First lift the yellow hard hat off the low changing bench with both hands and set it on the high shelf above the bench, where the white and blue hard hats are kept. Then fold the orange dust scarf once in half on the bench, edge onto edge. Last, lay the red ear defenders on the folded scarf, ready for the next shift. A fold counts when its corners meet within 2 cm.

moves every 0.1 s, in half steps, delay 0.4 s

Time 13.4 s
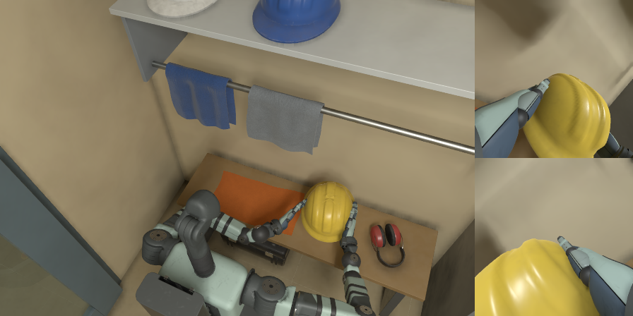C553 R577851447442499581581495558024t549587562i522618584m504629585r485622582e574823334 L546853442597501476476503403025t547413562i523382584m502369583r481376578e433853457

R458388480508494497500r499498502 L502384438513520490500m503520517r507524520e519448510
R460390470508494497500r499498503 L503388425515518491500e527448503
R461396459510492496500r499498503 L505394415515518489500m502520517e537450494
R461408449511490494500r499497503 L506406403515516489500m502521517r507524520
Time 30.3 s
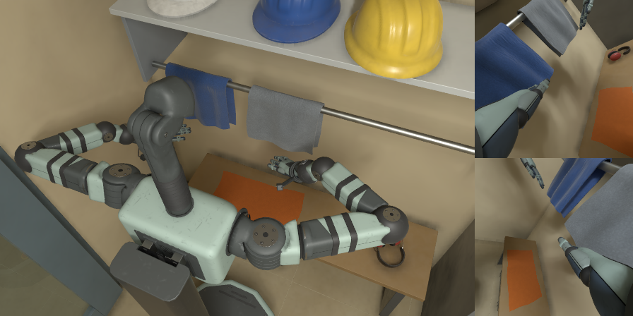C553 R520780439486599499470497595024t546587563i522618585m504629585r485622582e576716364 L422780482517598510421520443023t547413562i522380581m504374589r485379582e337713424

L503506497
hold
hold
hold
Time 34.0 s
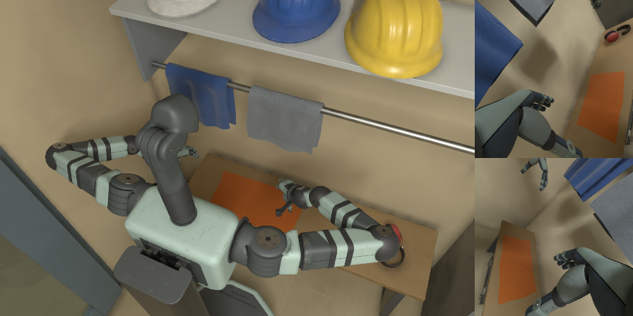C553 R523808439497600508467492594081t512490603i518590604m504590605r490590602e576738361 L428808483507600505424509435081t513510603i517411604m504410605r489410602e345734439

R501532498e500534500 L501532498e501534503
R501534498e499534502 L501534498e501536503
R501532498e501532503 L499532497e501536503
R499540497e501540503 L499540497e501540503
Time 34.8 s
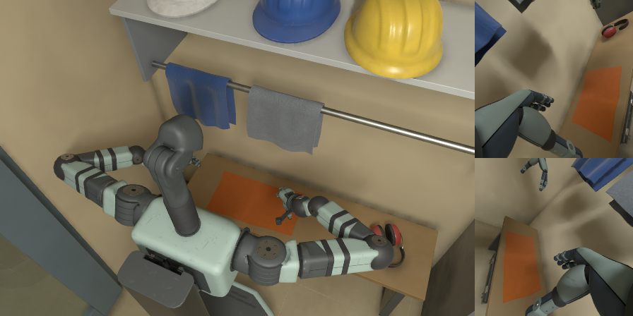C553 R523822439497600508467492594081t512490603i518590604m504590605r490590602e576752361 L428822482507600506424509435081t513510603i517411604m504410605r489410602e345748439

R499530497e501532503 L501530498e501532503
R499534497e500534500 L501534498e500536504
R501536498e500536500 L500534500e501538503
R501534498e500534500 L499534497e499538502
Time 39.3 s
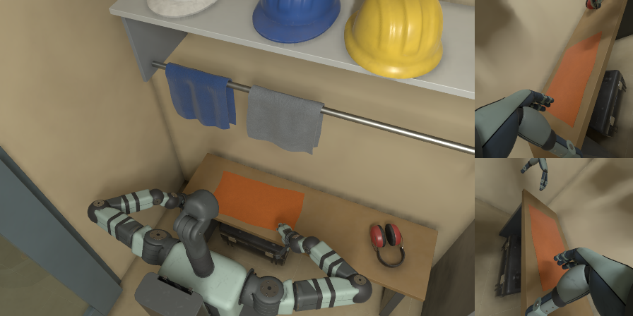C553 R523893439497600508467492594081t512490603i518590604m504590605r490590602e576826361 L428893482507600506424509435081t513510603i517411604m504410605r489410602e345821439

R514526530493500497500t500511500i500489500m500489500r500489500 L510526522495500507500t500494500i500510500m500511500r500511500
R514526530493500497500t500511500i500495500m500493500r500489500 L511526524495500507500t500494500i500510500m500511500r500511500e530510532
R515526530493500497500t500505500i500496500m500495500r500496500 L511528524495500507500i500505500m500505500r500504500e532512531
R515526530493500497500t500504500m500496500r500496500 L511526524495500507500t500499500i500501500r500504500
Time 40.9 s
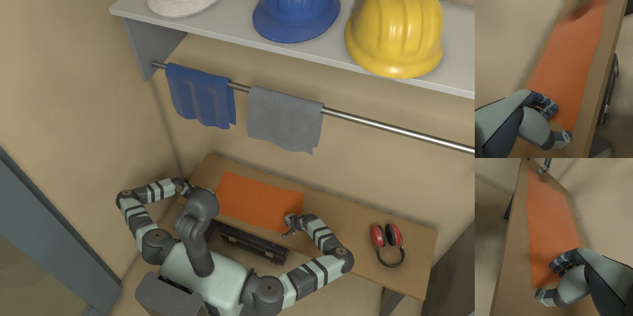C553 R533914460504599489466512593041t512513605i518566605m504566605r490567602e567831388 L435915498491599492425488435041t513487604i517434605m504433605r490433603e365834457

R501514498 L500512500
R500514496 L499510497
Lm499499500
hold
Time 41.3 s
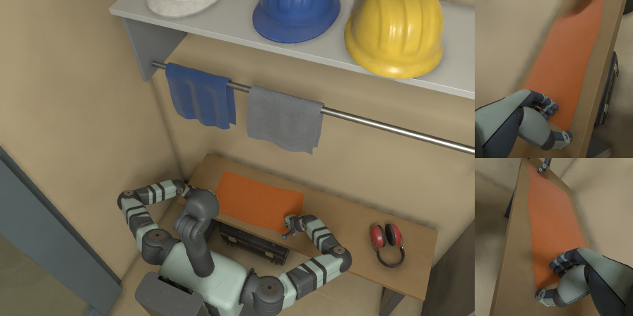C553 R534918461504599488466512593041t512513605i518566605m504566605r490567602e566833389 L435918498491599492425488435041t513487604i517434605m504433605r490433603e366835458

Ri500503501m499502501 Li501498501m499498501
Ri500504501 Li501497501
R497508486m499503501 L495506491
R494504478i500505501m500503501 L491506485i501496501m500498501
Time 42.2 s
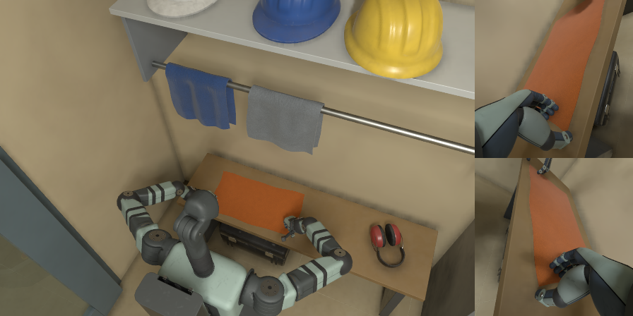C553 R532918459504599490466511594043t512512605i517568606m503567605r490567602e566834388 L435918498492599493425490435042t513487604i517433606m503433606r490433603e365835457

R483512452526500511500m500499501 L482514464517502479500
R487514453533500514500i501498500 L482516466522502474500i501502500m500502500
R490514463536500513500 L485514474523500471500i500502500
R496514474536500513500i499498500m500499500 L490514483523500471500
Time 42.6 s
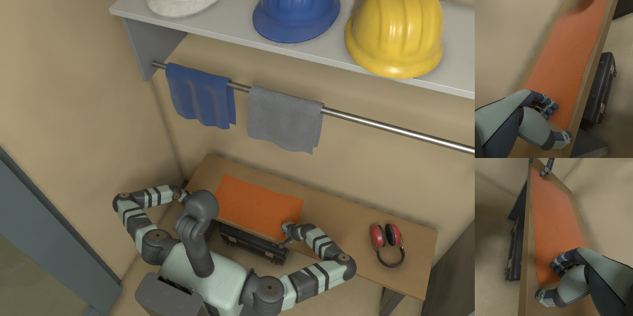C553 R529918451504600491466509594044t512512605i518569606m503568605r490567602e569834383 L433918492493600495425492434044t513488604i518431606m503432605r490433603e362834455

R499514487535500515500i499499500m500498500 L491516490526500470500m500502500
R501514492535500515500e490540461 L493516495526500470500e498534480
R502514494538500514500m501497500 L495514496525500472500e503542482
R502514494538502514500 L495514496525500472500i499500500
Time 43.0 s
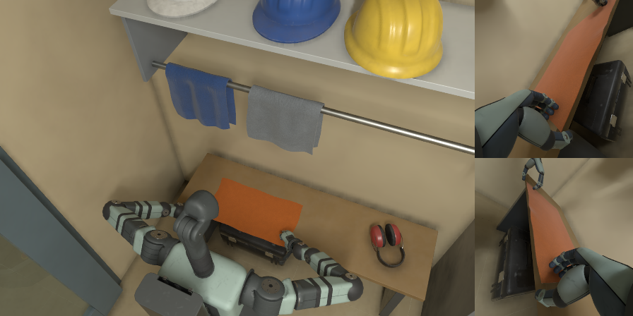C553 R526920445495599516467483593043t512512605i519567606m503568606r490567602e573838367 L431921487513599511426517435042t513488604i518433605m503433605r490433603e353835447

R501514498538502514500m501497499 L496514498526500470500m500503500
R501514498538500514500 L498514499526500470500i499501500
R499512497534500512500t500501500i500499500m500497499r500499500 L499512497524500473500t500499500i500502500r500501500
R494506498523500508500t500505500i500497500r500495500 L501506498516500483500t500496500m500501500r500504500
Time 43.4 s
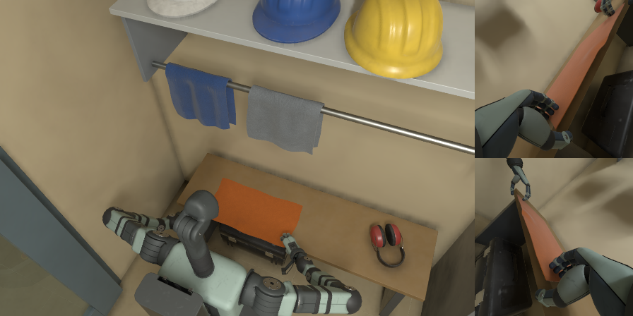C553 R526922444485590541469456585042t512512605i518566606m503567606r490567602e571846358 L431923487533590528432543441042t513488604i518433605m503433605r490433603e352841442

R489498500t500501500i500498500m499499500r500499500 L503498499t501487498i500507499m500503499r500505500
R484490502t500502500r500497500 L504492500t500498500i500503500m500503500r500503500
R483486504t501513498i500492499m500496500r500495500 L504486502t500497500i500503500m500502500r500502500
R488486502t500501500i500498500m500499500r500498500 L504486502t501486497i500509499m500506499r500504500
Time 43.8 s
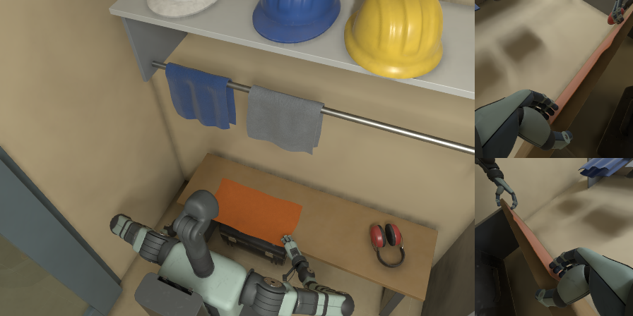C553 R526924445477575562474434570040t513513605i518566606m504566605r490566602e565857357 L431924487550575544443566451041t513487604i518433605m503434605r490434603e357853440

R494490500t500502500i500496500m500496500r500496500 L502488501t500500501i500502500m500502500
R498492499t500500501i500497500m500495500r500497500 L501492498t500500501i500503500m500504500r500504500
R501492498t500503500i500495500r500495500 L501492498t499503502i500502501m500503501r500504500
R501492498t500504500i500495500m500495500r500495500 L499492497t500498501m500504501r500504500
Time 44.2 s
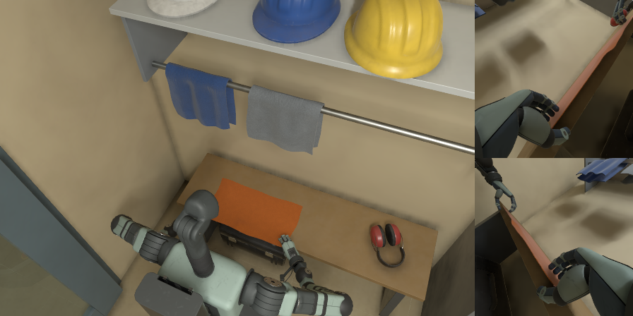C553 R523922445477574563475433570029t513520604i518561605m503563605r490561602e565857358 L432923488551574544444567452032t513481604i518438605m503437605r490438603e357853440

R501494498t500505500i500495500m500495500r500495500 L499492497t500496500i500504500m500504500r500504500
R502494496i500495500m500495500r500496500 L499494497t500496500i500505500m500505500r500504500
R502492496t500504500i500495500m500495500r500495500 L499494497t500495500i500505500m500505500r500505500
R502492496t500504500i500495500m500495500r500496500 L499492497t500495500i500505500m500505500
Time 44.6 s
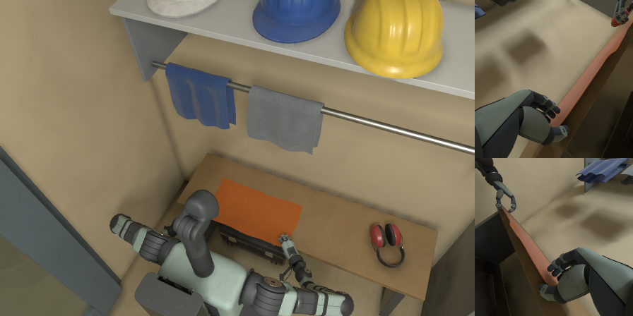C553 R523921445477574563475433570024t513521605i517557605m503558605r490557602e566856357 L432921488551574544444567452023t513478605i517443605m503441605r490443603e356851440

R502494496t500505500i500495500m500495500r500495500 L498492499t500495500i500505500m500505500r500505499
R502494496t500505500i500496500m500495500 L496494498t500496500i500505500m500505500
R501494498t500504499i500497499m500499500r500497500 L497494497t501489496i500506498m500503499r500505500
R501496498t501514495i500491497m500496498r500495500 Lt502478490i499513495m500507497r500505500
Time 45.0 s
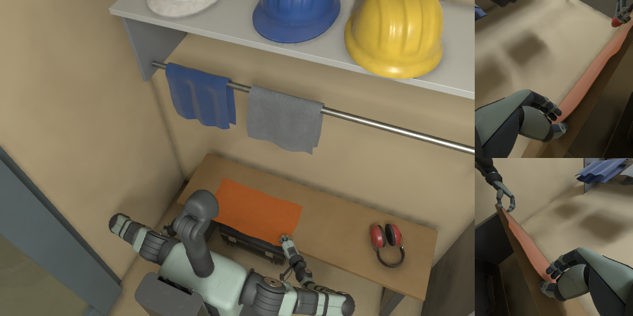C553 R523919445477574563475433570014t513526605i517551606m503552605r490552603e566855357 L432920487551574544444567452013t513473605i517448605m503447605r490448603e355850440

Rt499501500i500499500m500499500r500499500 Lt500498499i500501499m500501499r500501500
Rt500505498i500497499m500498499r500498499 Lt500492497i500506498m500503499r500503500
Rt502519492i499489495m500495498r500497499 Lt502480491i500513495m501506498r500503500
R501498498t505533480i498480489m501490495r500496500 L500498500t505467480i499521490m501510495
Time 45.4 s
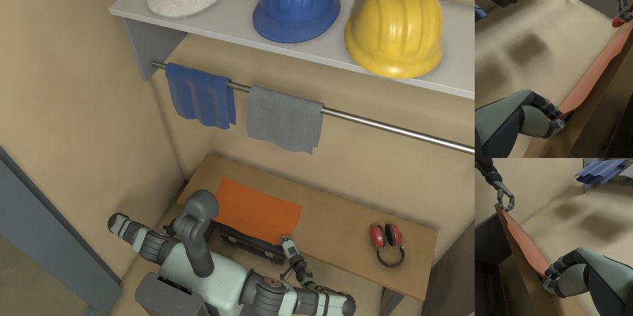C553 R523918444477574563475433570003t513531604i517546605m503548605r490547603e567854356 L431919487551574544444567452001t513466604i518454605m503452605r490453602e354849440

Rt506537475i498477487m501488494 Lt506463474i498523487m501512494
hold
R500498500r500499500 Li498523487
Rt505534475i498477487m499490495r500499500
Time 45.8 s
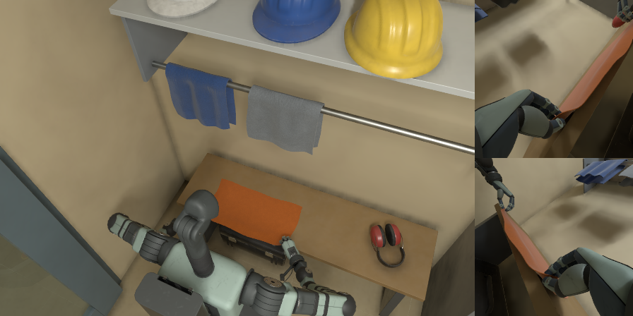C553 R523918444477574563475433570000t514535603i518545605m503546604r490544602e567854356 L431919487551574544444567452000t514465603i518454605m504453605r489457602e354849440

R501494503497500501500 L499492502497500501500i498523487
R506486507491500505500m499489494r500499500 L501484507492500503500m500511494
R510474513483500508500t505535475i498476487r500499500 L505472515483500508500
R516464520476500511500 L508464523476500511500
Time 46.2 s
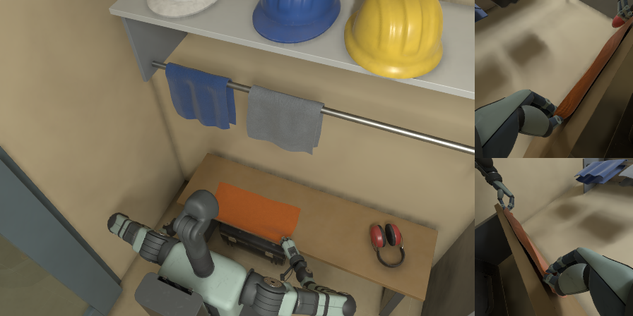C553 R523918444477574563475433570000t515537603i518544604m505544604r490541602e567853356 L431919487551574544444567452000t514460602i518455605m505455604r490458602e354849440

R518460525470500514500i498476486r500499500 L511460526470500514500
R519464527468500515500i498475486m500490495r500499500 L514462530468500515500
R518468529466500514500e513464516 L513466531467500516500
R517474531466500514500 L513472531466500518500
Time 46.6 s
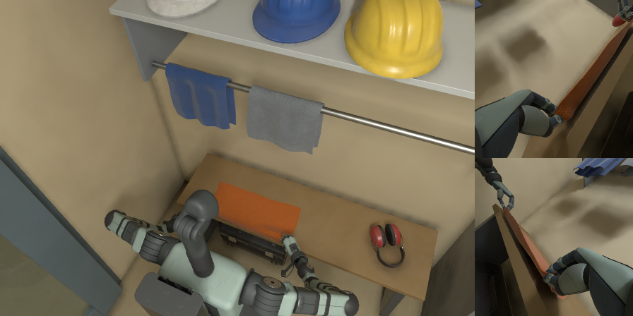C553 R525914446474578556477438575000t515538603i518544605m504542603r490540602e569850356 L432915489548580537441560446000t515460601i518455605m507454604r490458602e353845441

R516476529468500515500 L511474531467500516500t504469477
R516476529470498515500i497474485 L511474531468500515500
R512480523476498511500 L509480525473500512500
R509486515482500507500 L506484518481500509500
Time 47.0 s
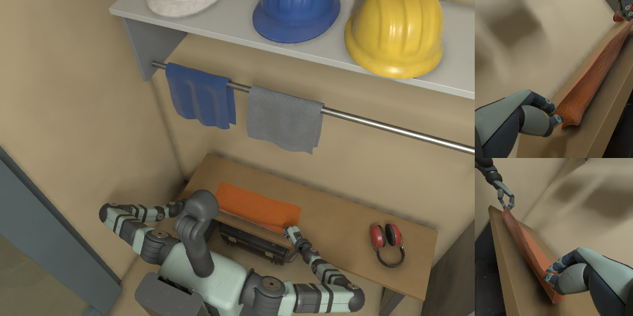C553 R528908452465586537483455588000t516538602i518545605m506543604r490539602e573841359 L435908495539590518436540435000t515460601i518454605m507455604r490458602e350834443

R506492507490500504500 L502490510489500506500m497510495
R504496502495500502500r500499500
Lr500501500
Li498525486m501510495
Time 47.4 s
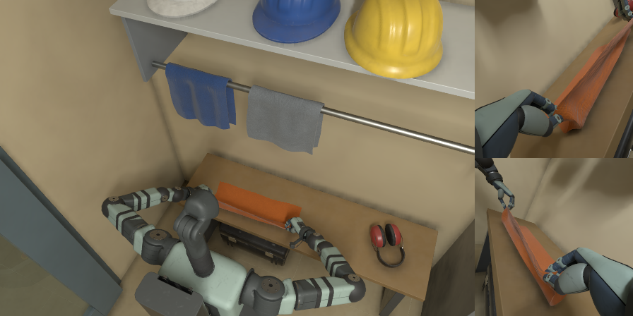C553 R530903457456588518487474596000t516538602i519545606m507543604r490539602e574835366 L437904500529596497433518428000t515459601i518454605m507455604r490458602e354830449

Lt505469477
hold
hold
hold
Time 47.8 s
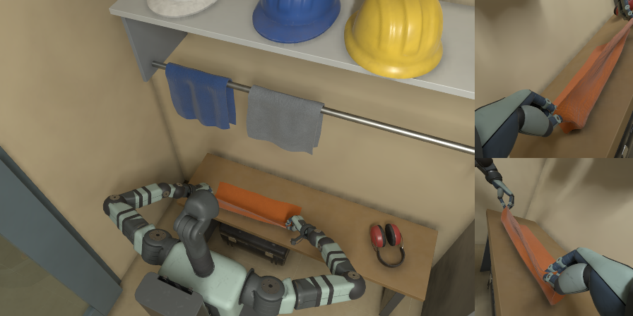C553 R531903458455588516488476596000t516538602i519545606m507543604r490538602e574834367 L437903501528596495433516428000t514459601i518454605m504456604r490459602e354830450

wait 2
R505488513496500500500 L503486512495500502500e509506508
R513476531491500501500 L509474530489500506500
R523470553487500501500 L515470552483500508500
R531472565483500499500 L519474567481500509500
R534494573485502494500t503534475 L522498572483500508500
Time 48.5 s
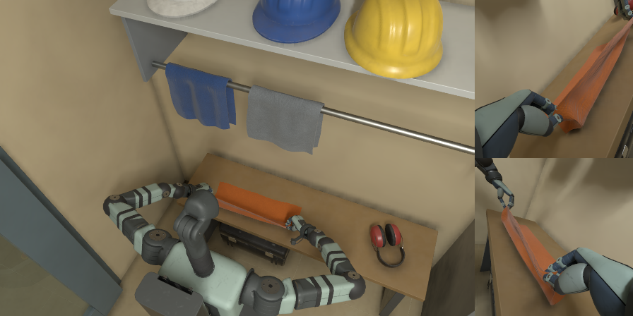C553 R531903458455588516488476596000t516538602i519545606m507543604r490538602e574834367 L437903501528596495433516428000t516459601i518453605m507456604r490459602e354830450

R533524570490502487500 L521526569489500506500
R528546562495502485500 L517548562
R525554550499502482500e460528563 L513552551497498501500
R518558534501502483500m498489493e464534550 L506556537
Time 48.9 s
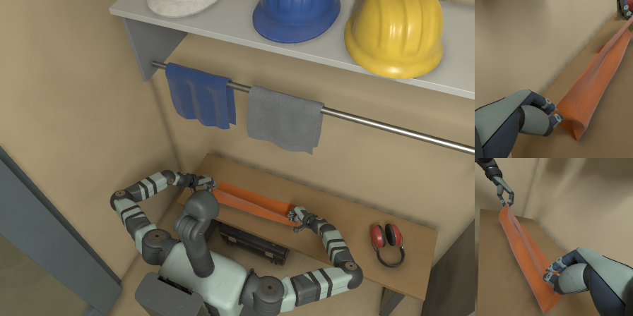C553 R535898467455589508488485598000t516539602i519546606m507543604r490538602e572831377 L440898510523596485432504427000t516458601i518453605m507456604r490459602e362830457

R512560523501502483500e466532534 L502554527
R510552513502500486500m499488493 L499548519
R508540508503500488500t503533477i497474486 L496536514t503471479
R507524503t501525485i497478489m501496498r500502500 L496520509t501478487i498520490m497508496r500498500
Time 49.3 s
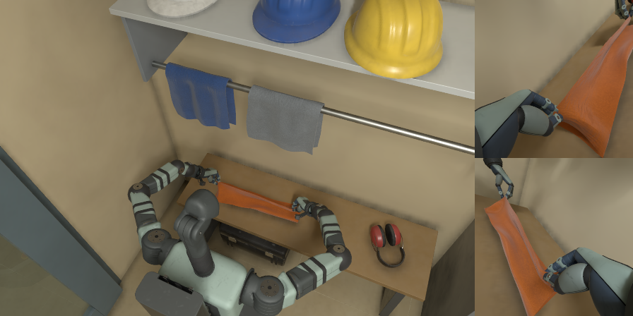C553 R540905481462593504489491599000t517539602i519546606m507543605r490538602e565833392 L445906522520596479432498427000t516458601i518453605m507456604r490459602e377833465

Rt498508497i498490496m500502501r500505500 L496508505502500501500t499496498i499509496m497502499r500495500
R506504500t497491502i499501499m500510503r500510500 L497502503t497511503i499499499m498496501r500492500
R504504502t496493502i499497499m500507503r500506500 L498500504t497511503i499501499r500494500
R501502503t495488502i500497498m501510502r500506500 L500498504t496515503i499499499m500492501r500493500
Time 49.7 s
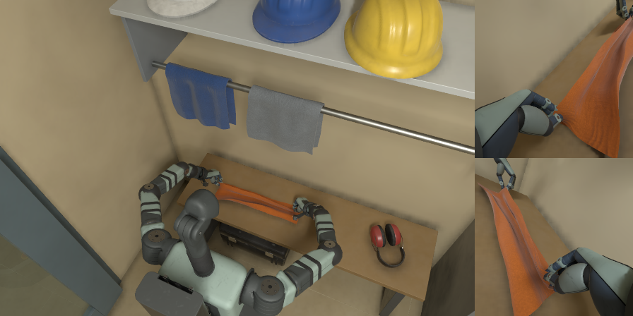C553 R542915485471595505488492599000t516540602i518546606m503538602r490538602e559838397 L446916526520595478432498427000t516458601i518453605m507456604r490459602e386838466

R498498504t496491502i500497498m501505501r500502500 L503498503t497510502i500499500m500496501r500497500
R498496506t499493500i500503499m500505500r500505500 L506496502t499507500i500495500m500495500r500495500
R498496506t500499500i500502500m499500500r500502500 L506496502t500501500i500498500m500499500r500498500
R498496504t501498500i500506501m499503500r500505500 L506496502t501502500i500495500m500496500r500495500
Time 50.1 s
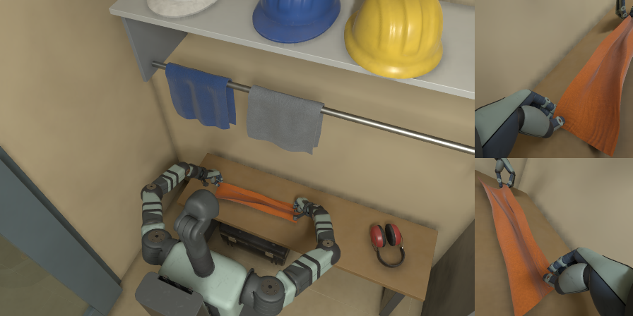C553 R543916486472596505489492599000t515536603i518550606m503545605r490546602e558838398 L446917527520596479432498426001t514466603i518451605m504453605r490453602e387839467

R498496504t501499500i500503501m500501500r500502500 L506498502t501500500i500498500m500498500r500498500
R498498506t501496500i500506501m500505500r500505500 L504498502t500504500i500495500m500495500r500495500
R498498506t500499500i500501500m500500499r500501500 L504498502t500501500i500499500m500499500r500499500
R498498504t500497500i500503500m500503500r500503500 L504496502t500504500i500496500m500496500r500496500
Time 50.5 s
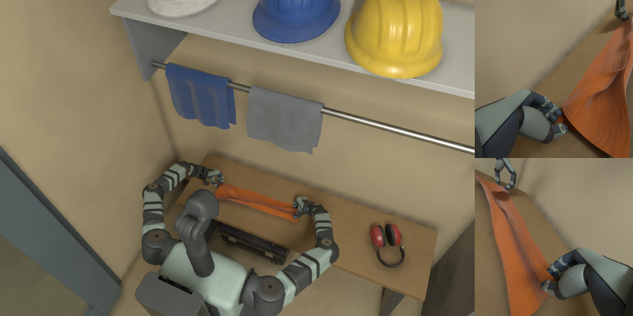C553 R543916487472596505489491599010t512527605i518549605m503551606r490550602e557838399 L446916529520596479432498426015t512475604i518448605m504448605r490447602e389838467

R499496502t500499500i500500499m500501500r500501500 L504496502t500502500i500499500m500499500r500499500
R499496502t500496500i500504500m500504500r500504500 Lt500505500i500495500m500495500r500496500
Rt500493500i500507500m500507500r500507500 L503498499t500506500i500494500m500494500r500494500
Rt500492500i500509500m500508500r500508500 Lr500495500
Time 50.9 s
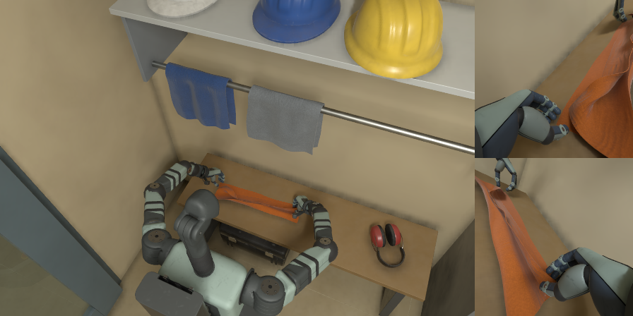C553 R542916489472596505488491599016t513525605i518554606m503554605r490554602e556838400 L447916530520596479432498427021t513477605i518444605m504444605r489443602e390838468

Ri500506500
hold
hold
hold
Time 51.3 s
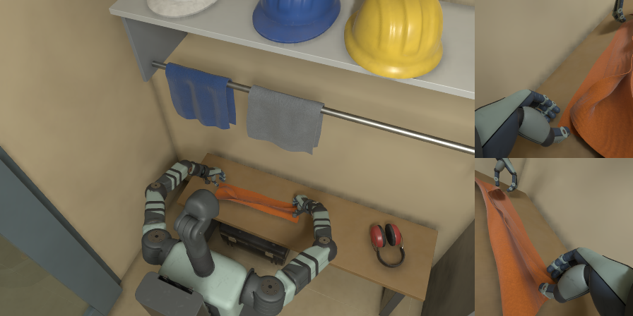C553 R542916489472596505489491599023t512522605i518557605m503557605r490558602e556838401 L448916530520596479432498427029t512481605i518440605m504440605r489439602e392838468

hold
hold
R502500496 L502498496
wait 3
L504494495500502504500t500501500m500499500r500499500
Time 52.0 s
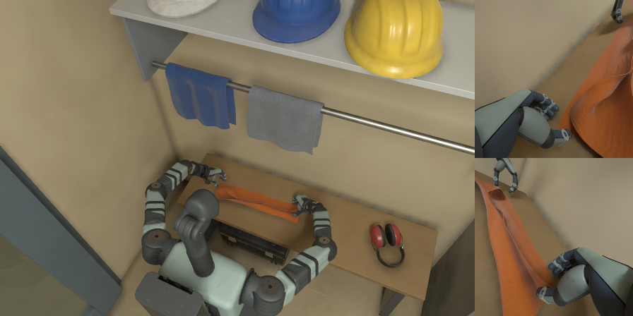C553 R542916489472596505488491599034t512516605i518563605m503563605r490564602e556838401 L448916530520596479432498427035t512484605i518437605m504437605r489437602e392838468

L507490494502506512500t500502500i500499500r500498500
L514484493502510520500i500498500m500498500
L518480493504512528500m500499500
L524482489503516529500t500502500i500498500m500498500r500498500
L526486485501518529500
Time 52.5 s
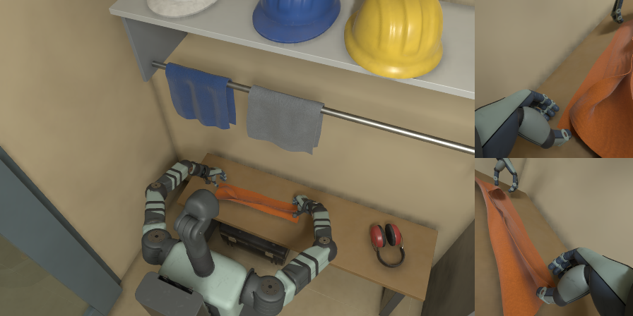C553 R543916489472596505488491599034t512516605i518563605m503563605r490564602e556838401 L448916530519596479432497427035t512484605i518437605m504437605r489436602e392838468

L530494480496520524500t500503500i500497500m500497500r500497500
L532504475492520518500t500501500i500499500m500499500r500499500
L531512472487518514500t500503500i500497500m500497500r500497500e596510489
L528516470487516510500t500502500i500499500m500499500r500499500e605522482
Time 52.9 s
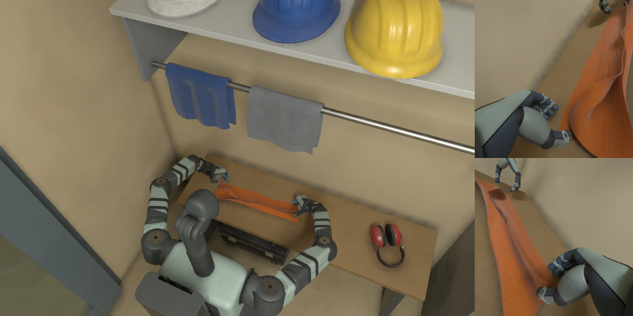C553 R543916489472596505488491599034t512516605i518563605m503563605r490564602e556838401 L452913528500598479427486433039t512486605i518435605m504435605r489435602e399833471

L524514473489514506500t500503500i500498500m500498500r500498500e595522475
L517508481492510503500e570518478
L508500491497506503500e540510487
Lm500499500r500499500e516506494
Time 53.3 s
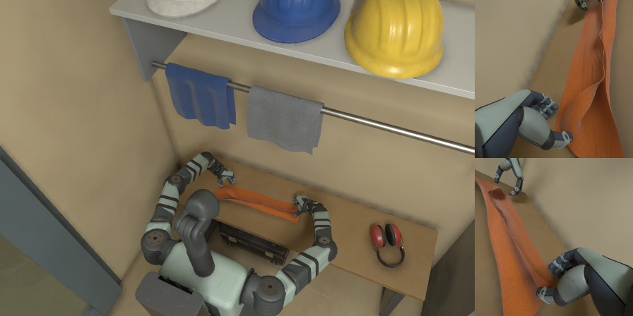C553 R543916489472596505488491599034t512516605i518563605m503563605r490564602e556838401 L457914524483595476421472445043t512488605i518433605m503433605r489432602e415831471

hold
hold
hold
hold
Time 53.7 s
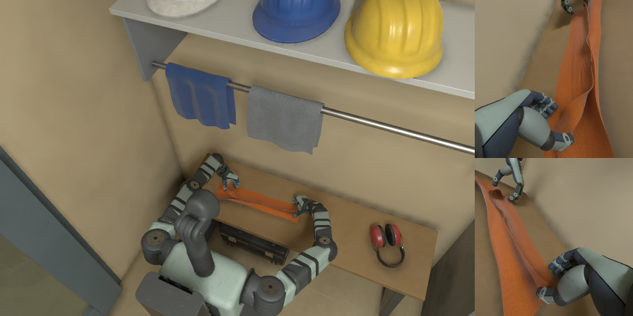C553 R543916489472596505488491599034t512516605i518563605m503563605r490564602e556838401 L462916521478593471418466453048t512491605i518431605m503431605r489430602e429834467

L496496494
hold
L496496494
hold
hold
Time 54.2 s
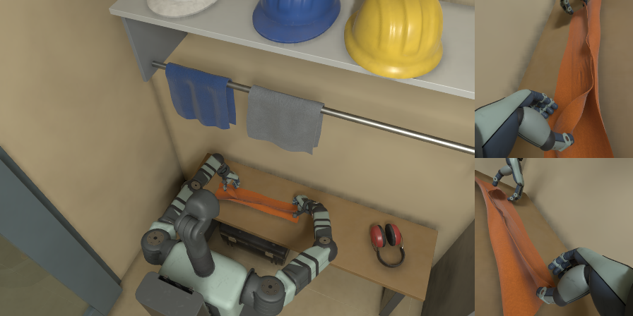C553 R543916489472596505488491599034t512516605i518563605m503563605r490564602e556838401 L462916521477593471418466453048t512491605i518431605m503430605r489430602e430834467

hold
Rr500499500 L492500483t501499500m500501500r500501500
Rt500502500i500498500m500498500r500498500 L484500476t501498500i500502500m500502500r500502500e433490519
R497498497t500506499r500495500 L482496477t501496500i500503500m500501500e431492519
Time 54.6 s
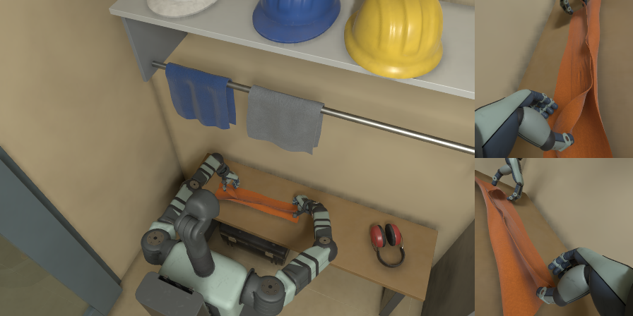C553 R543916489472596505488491599034t512516605i518563605m503563605r490564602e556838401 L461916520477593471419466453048t512491605i518431605m503430605r489430602e429834467

Rt500502500r500499500 L488496482t501485498i500509499m500504499r500504500
R500498496t500503500i500498500r500497500 L495498487t500498500i500502500m500503500r500503500
R500498496t501512498i500492499m500496499r500495500 Lt500495499i500503500m500503500r500505500
R500498496t500501500i500499500m500498500r500498500 L497500497t501484496i500510499m500507499r500507500
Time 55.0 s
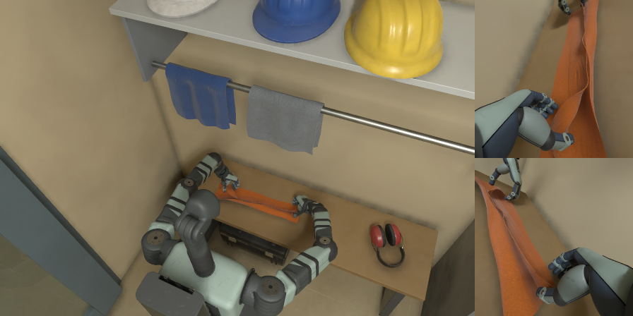C553 R543916489472596505488491599034t512516605i518563605m503563605r490563602e556838401 L460916518477593471419466453047t513491605i518431605m503431605r489431602e422833469

R500498496t500501500i500497500m500496500r500497500 Lt500498500i500502500m500502500r500502500
R500498494t500504499i500497499m500498500r500496500 L498500499t499501501i500502500m500504500r500503500
Rt502518494i499489497m500495498 Lt500495500i500504500m500503500r500504500
R498498495t500500501i500498500m500498500r500498500 L501498498t502475491i499515496m500508498r500505500
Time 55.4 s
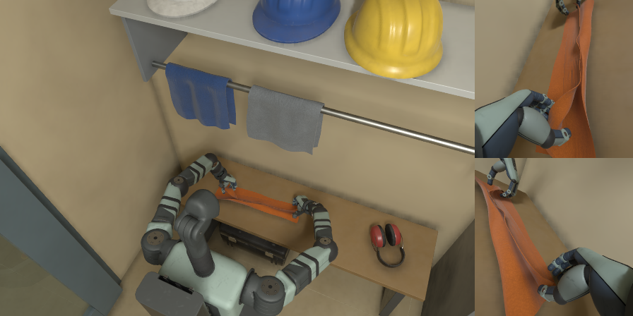C553 R542916489472596505488491599025t513522604i518559605m503560605r490559602e556838400 L458916516477593471419466453036t513484604i518436605m503434605r489435602e415832471

R498498495t499498502i500499502m500496501r500498500 L502498501t504468486i499518494m500509497r500505500
Ri500501502 L502498501t499507502i500497501m500500501r500502500
R500498496t500500501i500497500m500495500r500497500 L502498501m500501502r500504500
R498498495t501506498i500495498m500498499r500495500 L504498502i501494502m500501502r500504500
